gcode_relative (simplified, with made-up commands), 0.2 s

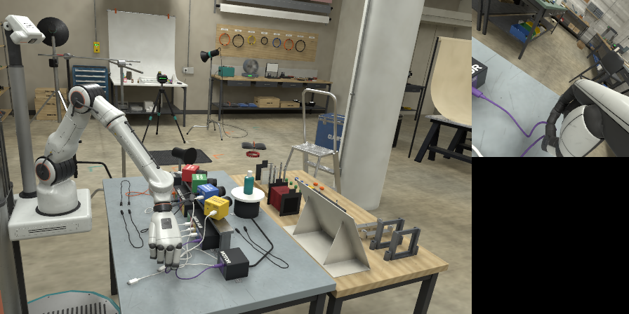R 435 -466 68, -1 1 -100, -5 -100 -1, 0, tips 25 59 154, 27 74 156, 9 63 90, -14 59 81, -31 59 73. Base. Camera 189 -1509 836, 38 87 -31, 92 -38 8

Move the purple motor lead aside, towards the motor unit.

G91 G1 X21.8 Y-34.8 Z1.0 A0.0 B0.3 C2.1 S0.0
M100 (middle) 0.0 1.3 -1.3
